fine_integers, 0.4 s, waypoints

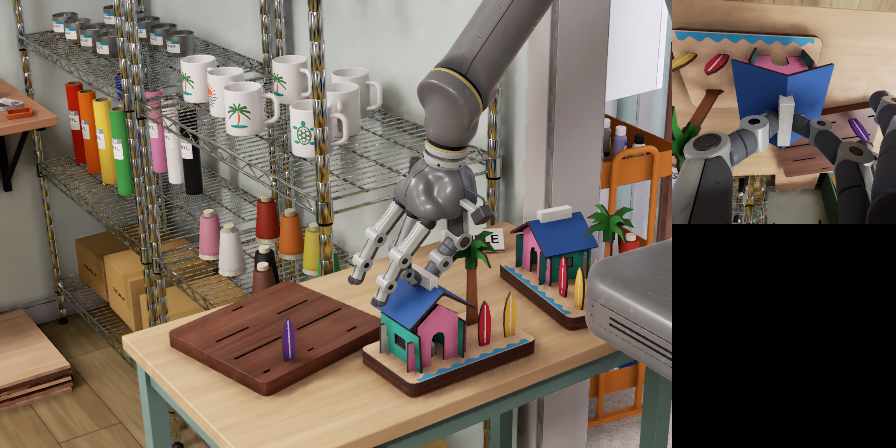R 433 219 160, 17 9 -98, -7 99 8, 7, tips 0 -15 175, 30 95 176, 0 15 177, -30 95 176. Camera -804 1005 837, 82 -43 -38, -48 -88 -4
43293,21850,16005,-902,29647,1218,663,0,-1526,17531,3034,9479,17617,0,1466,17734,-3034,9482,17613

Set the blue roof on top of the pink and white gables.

43275,21733,15376,-897,29651,1217,0,0,907,16242,3034,9485,17610,0,-2333,15634,-3034,9472,17621
